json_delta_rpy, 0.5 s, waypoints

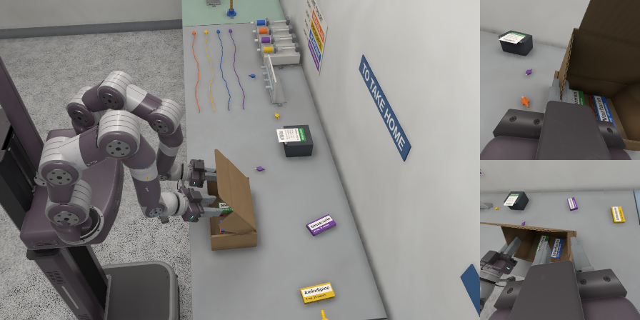R 442 -118 1106, 77 29 -57, 33 -94 -3, 42. L 482 106 979, 96 1 -27, 1 -100 1, 6. Base. Camera 440 -893 2186, 7 66 -75, 99 -10 0

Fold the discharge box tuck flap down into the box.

{"right": {"position": {"x": 23.3, "y": 24.6, "z": 71.7}, "rotation": {"roll": -2.0, "pitch": 7.1, "yaw": 22.2}, "grip": 0.66}, "left": {"position": {"x": 0.3, "y": 1.8, "z": 0.1}, "rotation": {"roll": 0.5, "pitch": 0.0, "yaw": -0.5}, "grip": 0.04}, "base": {"forward": -0.2, "left": -0.1, "turn_left": 0.0}}
